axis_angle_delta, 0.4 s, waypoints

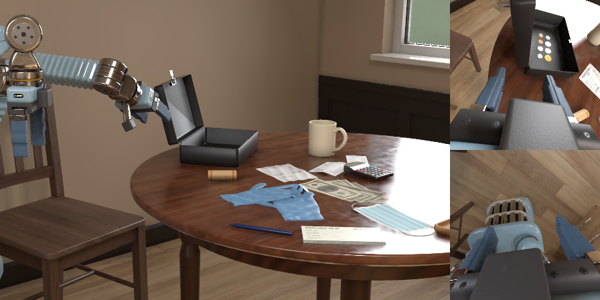R 424 -203 172, 0 0 -100, 0 -100 0, 94. L 603 266 144, 36 75 -56, 93 -34 14, 60. Camera 907 -1583 508, -6 97 -24, 100 7 1

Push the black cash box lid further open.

right position: 0.0 0.0 0.0
left position: 0.8 2.7 -0.7; rotation: 0.32 -0.60 0.73 13.4
